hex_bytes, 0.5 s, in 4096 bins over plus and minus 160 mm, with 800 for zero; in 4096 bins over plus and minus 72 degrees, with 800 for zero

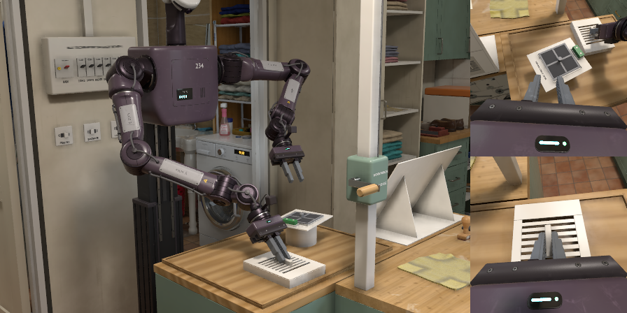R 125 597 1514, 47 71 -53, -75 0 -66, 11. L 196 453 1866, 27 71 -66, -93 0 -38, 29. Base. Camera 648, 0 20 98, 100 2 0

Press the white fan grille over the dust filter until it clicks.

9237335A58C580A746FFF8018037FF800800800BD4800800800
